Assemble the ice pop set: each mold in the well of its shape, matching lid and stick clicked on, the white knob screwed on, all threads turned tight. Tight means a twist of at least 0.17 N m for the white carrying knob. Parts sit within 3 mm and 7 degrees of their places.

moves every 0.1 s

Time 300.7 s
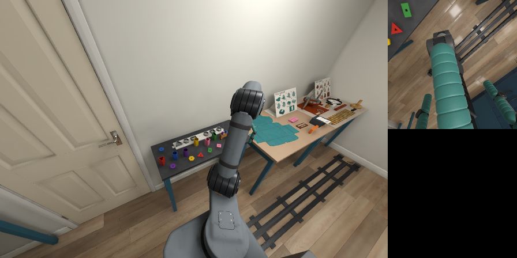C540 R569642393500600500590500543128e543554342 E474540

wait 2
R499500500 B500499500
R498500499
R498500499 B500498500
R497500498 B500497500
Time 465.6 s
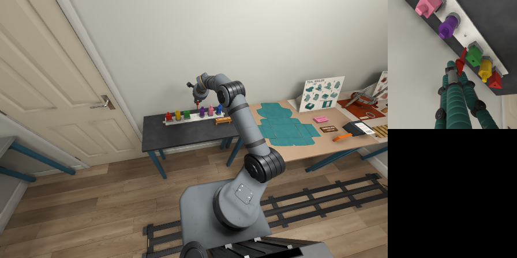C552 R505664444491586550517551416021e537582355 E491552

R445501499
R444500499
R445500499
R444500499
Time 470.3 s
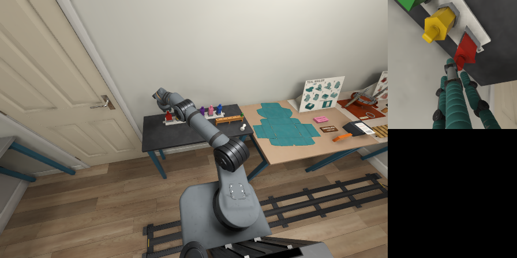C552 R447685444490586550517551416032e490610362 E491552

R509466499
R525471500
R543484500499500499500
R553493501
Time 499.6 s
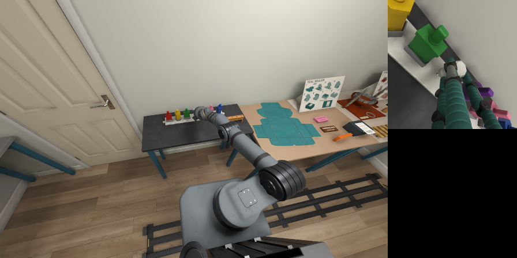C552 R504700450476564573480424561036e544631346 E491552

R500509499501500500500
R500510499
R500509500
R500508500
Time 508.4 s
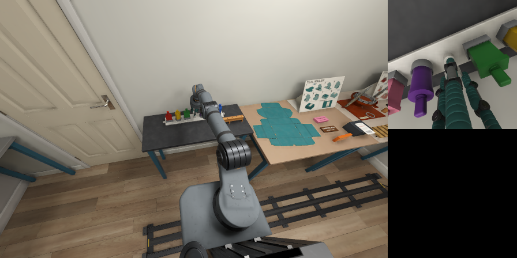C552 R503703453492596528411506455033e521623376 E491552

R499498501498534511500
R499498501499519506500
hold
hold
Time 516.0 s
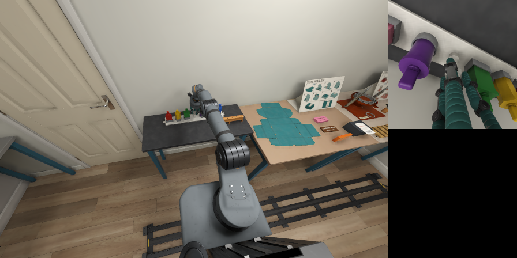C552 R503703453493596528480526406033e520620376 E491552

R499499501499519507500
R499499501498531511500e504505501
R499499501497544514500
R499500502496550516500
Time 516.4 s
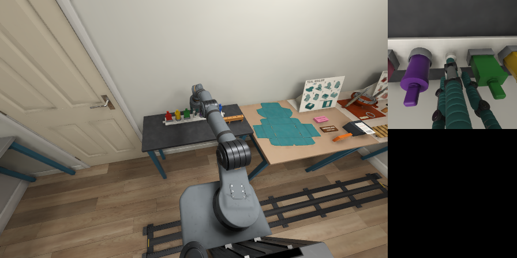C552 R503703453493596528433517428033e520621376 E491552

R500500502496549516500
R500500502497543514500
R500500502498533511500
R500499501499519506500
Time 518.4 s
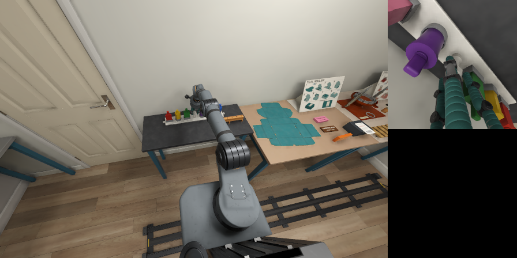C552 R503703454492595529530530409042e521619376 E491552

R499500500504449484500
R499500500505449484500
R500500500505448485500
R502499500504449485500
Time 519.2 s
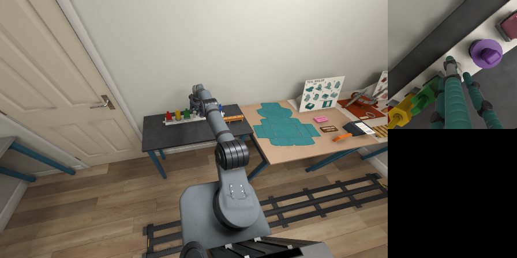C552 R503703454492596528594498534042e520619376 E491552

R500501500505448485500
R500500500505448485500
R501499500504449485500
R499500500504449484500
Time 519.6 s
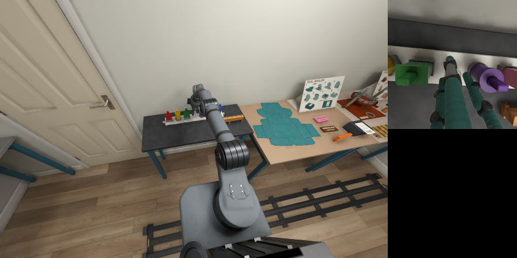C552 R503703454492596528541477588042e520619376 E491552

R499501499504449484500
R500500500504449485500
R501499500505449485500
R500500500505449485500
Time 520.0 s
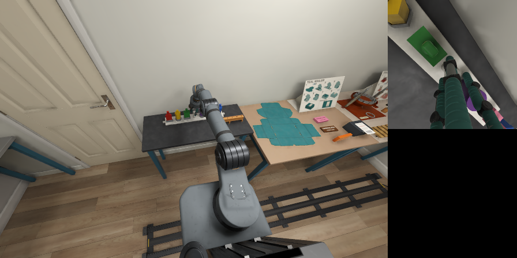C552 R503703454492595529464470588042e520619376 E491552

R500500500504449485500
R500500500504450485500
R499500500504457487500
R501500500503467490500
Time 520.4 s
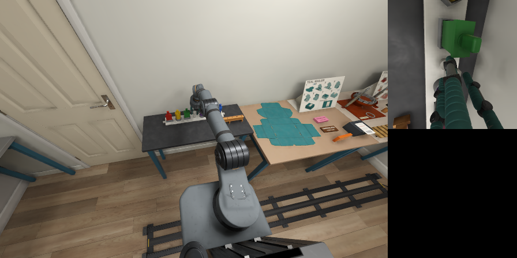C552 R503703454492596528412480542042e520619376 E491552

R501500500502482494500
hold
R499500500500499500500
R501500500500500500489
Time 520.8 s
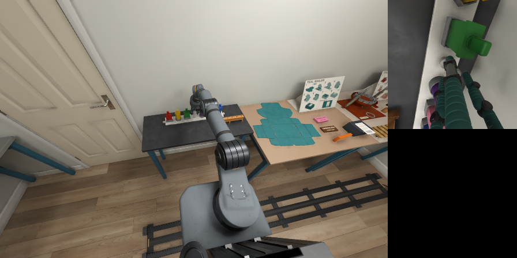C552 R503703454492596529407483532042e520619376 E491552

R500500500
hold
hold
hold
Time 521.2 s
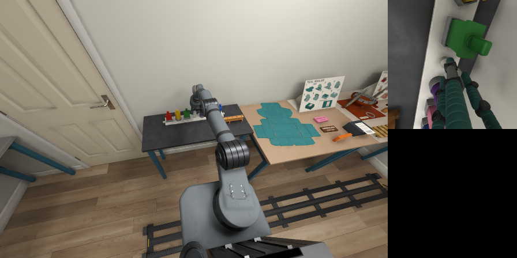C552 R503703454492595529407483533035e520618376 E491552

hold
hold
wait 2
R500500500499513504500e501505501
R500500500497527508500
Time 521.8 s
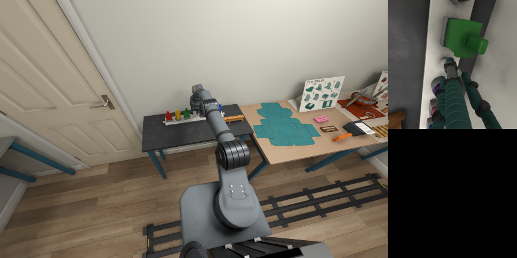C552 R503703454494596529413481545035e520619376 E491552

R499500500496539513500
R499500500497544516500
R499500501498536513500
R499499501498524509500
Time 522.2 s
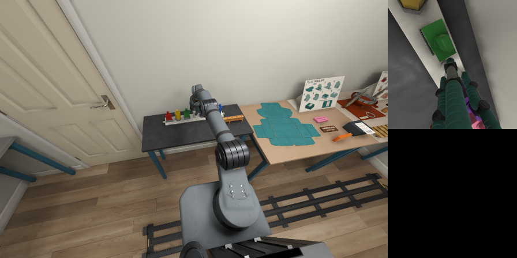C552 R503703453494596528453472584033e519619376 E491552

R499499501498518507500
R499499501499517507500
R500499501499517507500
R500499501499519507500
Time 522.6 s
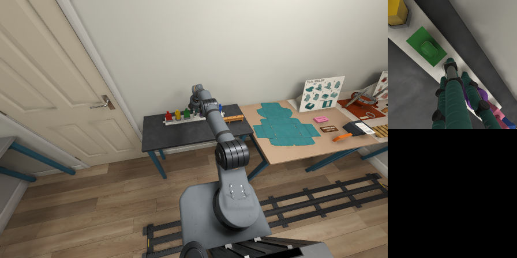C552 R503703453493596528479471593033e520619376 E491552

R500499501498531510500
R500499501497544514500e503503500
R500499501496550516500
R500499501496551517500
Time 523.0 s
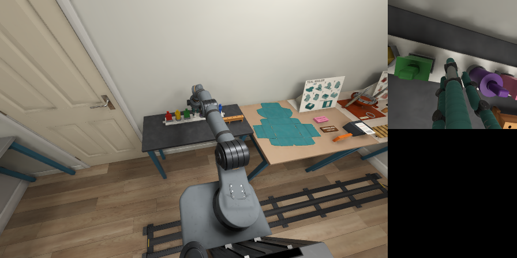C552 R503704453493596528545478587033e520620376 E491552

R500499501496551516500
R500499501496551516500
R500499501496551516500e503499499
R500500500497551517500
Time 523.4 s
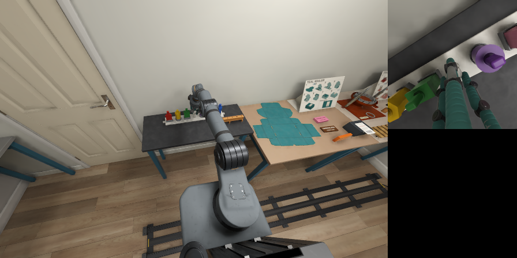C552 R504703453493596528595498530033e520619376 E491552

R499500501497549516500
R499500501497531511500
R499500501499511505500
hold
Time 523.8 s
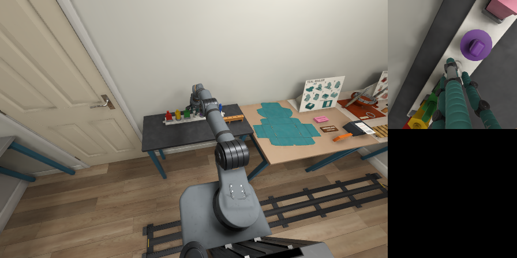C552 R504703453493596528599509493033e520618376 E491552

hold
R500500500499513504500
R500500500498527508500
R500500500497538512500
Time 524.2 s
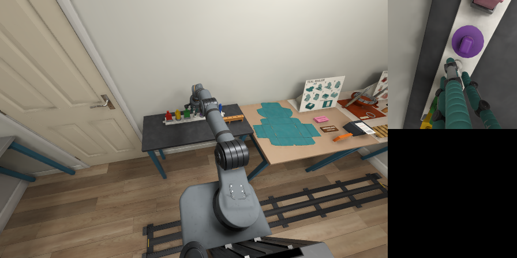C552 R504703453494596528593516467034e520618376 E491552

R500500500497546515500
R500499500497549516500
R500499500496550516500
R500498500496551516500
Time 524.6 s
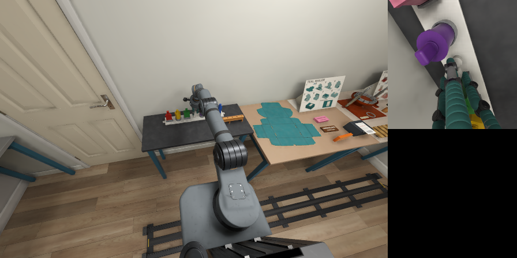C552 R503703453493596528542528414033e519617376 E491552

R500498500497550515500e502499500
R500498500497550515500
R500498500497550516500
R500498500496550516500
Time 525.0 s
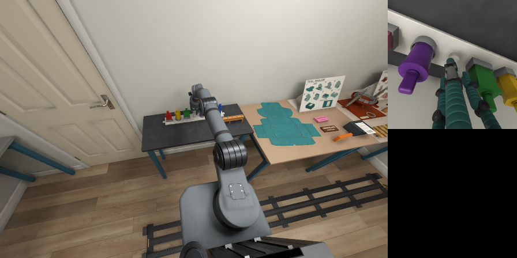C552 R504703453494596528466524409033e519617376 E491552

R500498500496550516500
R500498500497551516500
R500498501497549515500
R500498501497542513500
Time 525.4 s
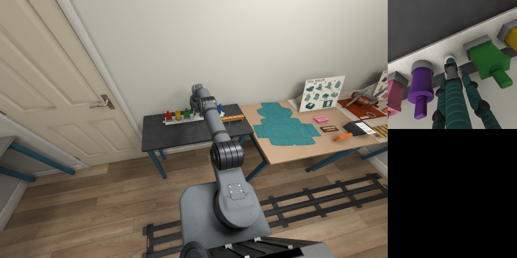C552 R503703453494596528410507456033e518616376 E491552

R500497501498533510500
R500497501499518506500
R500497501500506503500
hold
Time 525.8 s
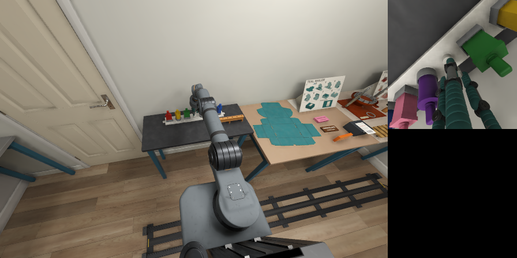C552 R503703453494596528402500478033e517617376 E491552

hold
R500498501501500502509
R499498502501498502500
R499499501501487498500
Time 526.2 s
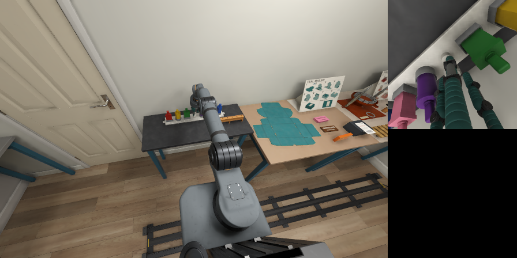C552 R503702454492595529403500475042e517616377 E491552

R499502499502474493500
R500502499503462489500
R500500499504454486500
R500500500505450485500
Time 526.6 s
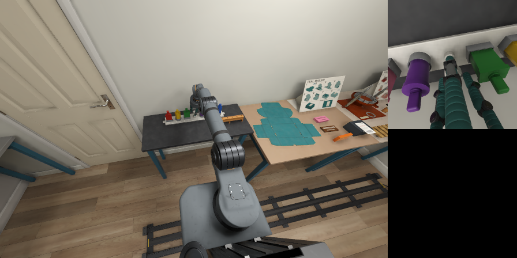C552 R503702454492595529436517425042e518616377 E491552

R500501500504449485500
R500500500504449485500
R499500500504449485500
R500500500505449485500
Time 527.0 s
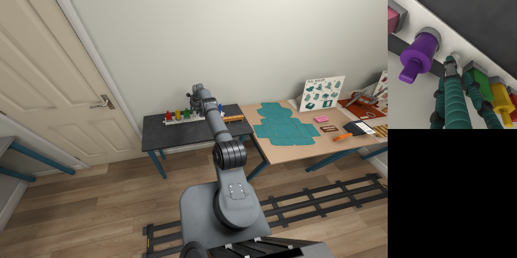C552 R503703454492596528510529405042e519617377 E491552

R501501499505449485500
R501500500505449485500
R500500500504449485500
R499500500504450485500
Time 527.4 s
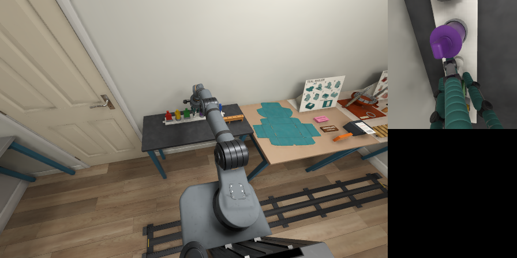C552 R503703454492595529571526435042e520618377 E491552

R499500500504450485500
R501500500505449485500
R501500499505449485500
R501500499504450485500
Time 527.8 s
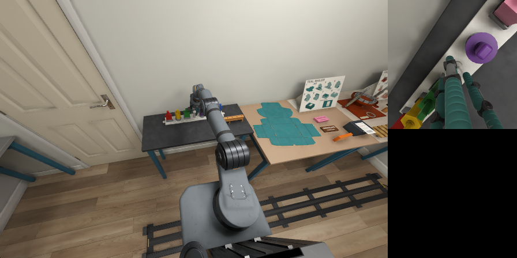C552 R503703454492595529600507505042e521617376 E491552

R500499500504449485500
R499500500505449485500
R499500500505449485500
R501500500505449484500
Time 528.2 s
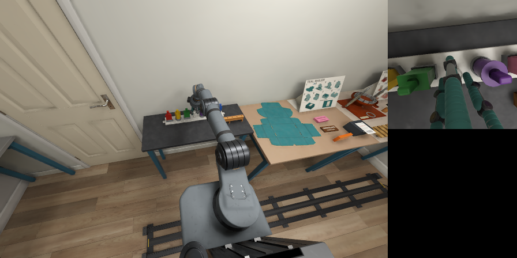C552 R503703454491595529560482578042e521618376 E491552

R500500500504450484500
R500500499504450485500
R499500500504449485500
R501500500505449485500
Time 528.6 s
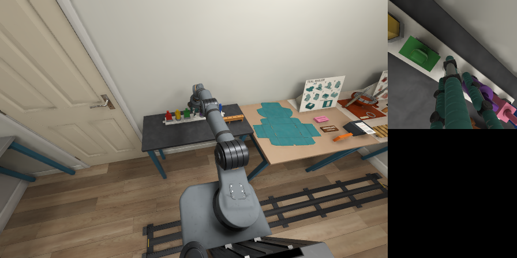C552 R503702454492596528495471596042e520619376 E491552

R500500500505449485500
R500500500505449485500
R500500500504451485500
R500500500504458487500
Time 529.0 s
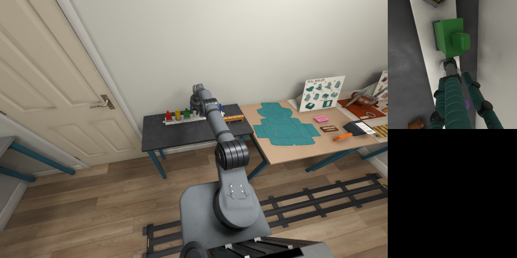C552 R503703454492596528421476556042e520619376 E491552

R500500500503467490500
R500500500502481494500
hold
hold
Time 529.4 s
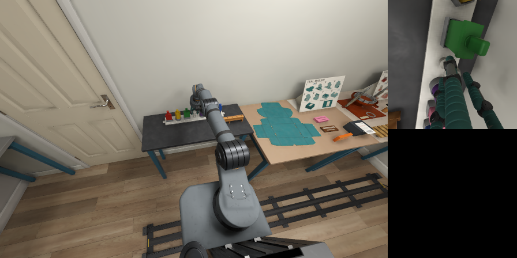C552 R503703454492595529408482535042e520618376 E491552

R501500500500501500489
hold
hold
hold
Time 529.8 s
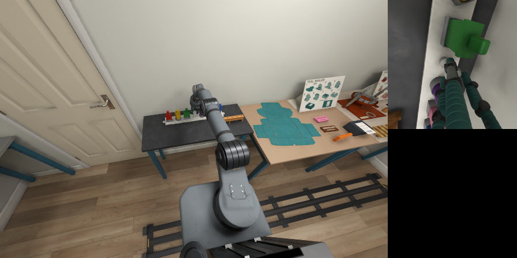C552 R503703454492595529409482536034e520618376 E491552

R499500500
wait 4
R499500500499512504500
R499500500497526508500e500504499
R499500500496539512500
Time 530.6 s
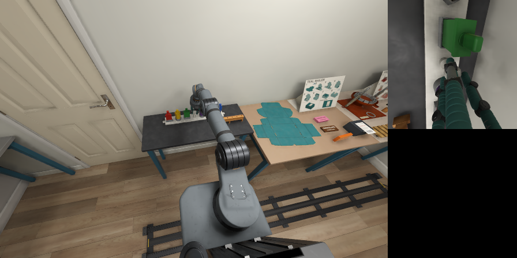C552 R503702454493596528418478553034e520618376 E491552

R499500500496547515500
R499500501496551516500e501500499
R498499501496551517500
R498499501496550516500
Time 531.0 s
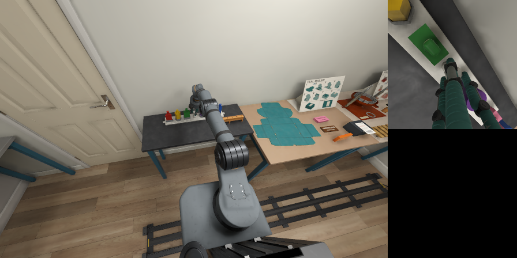C552 R504704453493596528480471594033e520619376 E491552

R499498501496551516500e502501499
R499498502496551516500
R499498501497551517500
R499498501497551517500
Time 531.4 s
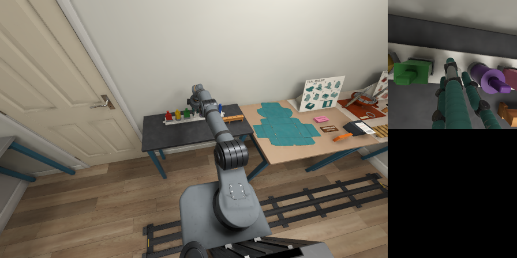C552 R504704453493596528556480581034e520619376 E491552

R499497501496550517500
R499497501496551517500e502503501
R499498502496551517500
R499498502497550516500
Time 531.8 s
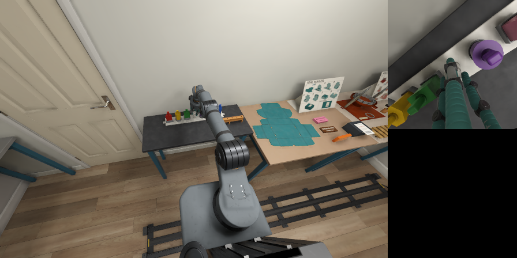C552 R504705453492596528598502519033e520622376 E491552

R499499502496551516500
R498499502496551516500
R499499502496550516500
R499498502497551516500
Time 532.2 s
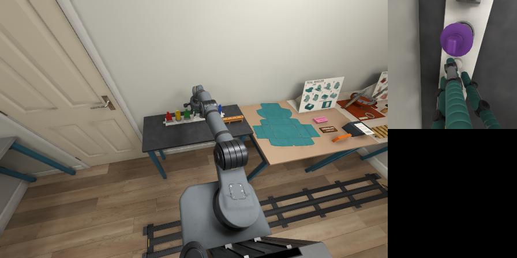C552 R503705453492596528582522447033e520621376 E491552

R499498502497552516500
R499498502496551516500
R500498502496548516500e504502501
R500499502497537512500
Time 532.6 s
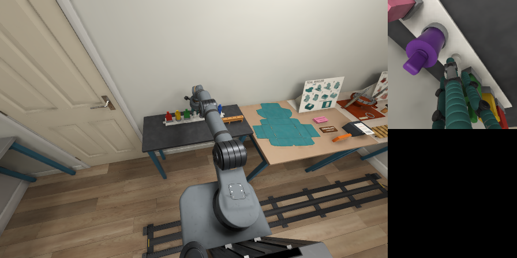C552 R504704453493596528517529406034e520619376 E491552

R500499502498524509500
R499499502499518507500
R499499501499517506500
R499500501499517506500
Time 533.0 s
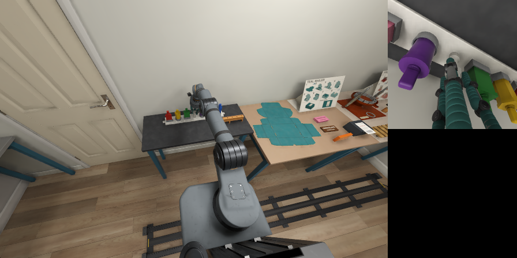C552 R503703453492596528484527405033e519618377 E491552

R499500501499517506500
R499500501499517506500
R500500500500499500500
hold
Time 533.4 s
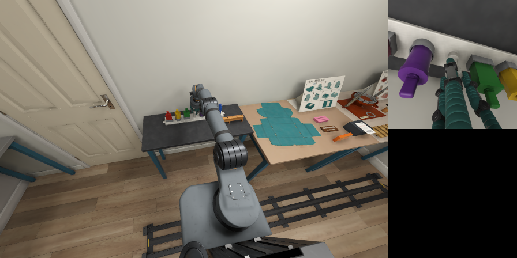C552 R503703453492596528469525408033e519617377 E491552

hold
hold
hold
R499500500500502500494
R499500500500506502500
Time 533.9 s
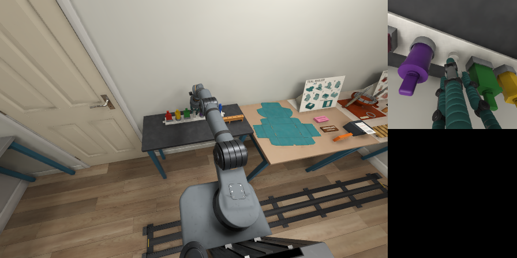C552 R503703453493596528471525408033e519617376 E491552

R499500500499511504500
R499500500498515505500
R499500500498516506500
R499500500499516506500
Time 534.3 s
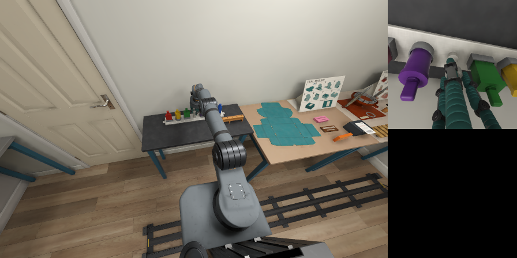C552 R504703453493596528455522413033e519618377 E491552

R499500501499511504500
hold
hold
hold
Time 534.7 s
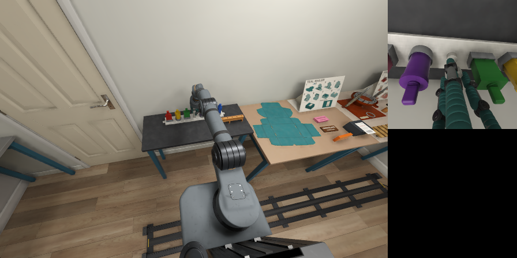C552 R504703453493596528448520417032e519618377 E491552

R500501500500500500500
hold
hold
hold
R500500500
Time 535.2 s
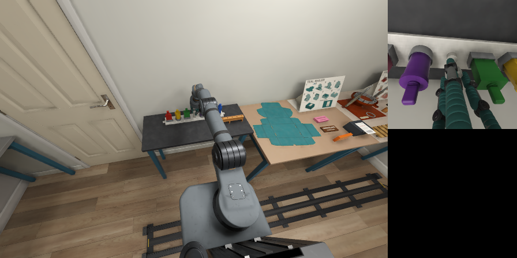C552 R504703453493596528448520417032e519617377 E491552

hold
hold
hold
R500500500500500500510
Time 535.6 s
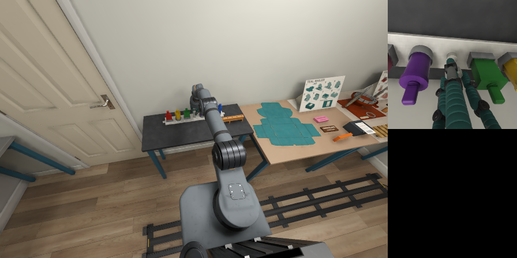C552 R504703453493596528448520417032e519617377 E491552

hold
hold
hold
R500499500500501500500
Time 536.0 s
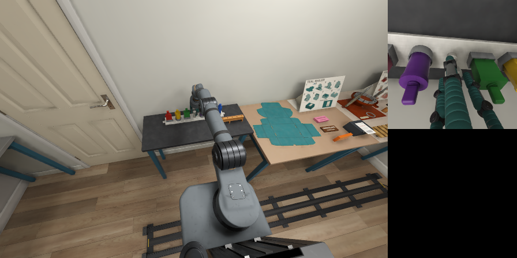C552 R504703453493596528448520417042e519617377 E491552

R500492499500503502500
R501484496
R503474493
R503467490
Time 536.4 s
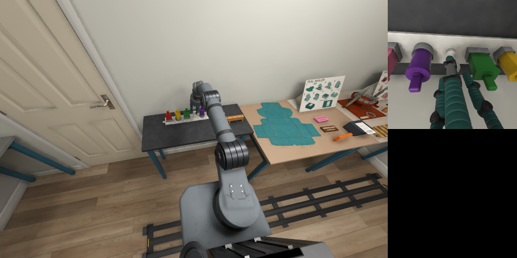C552 R504695451492596528446520418042e520606376 E491552

R503461487
R504458483500500500528
R504458481
R504462481
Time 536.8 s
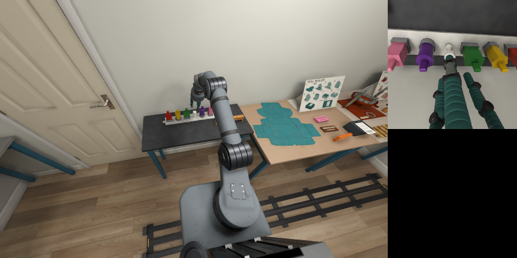C552 R505677444492595529446521419049e523586371 E491552

R503469483
R502476487
R502483491
R502488493
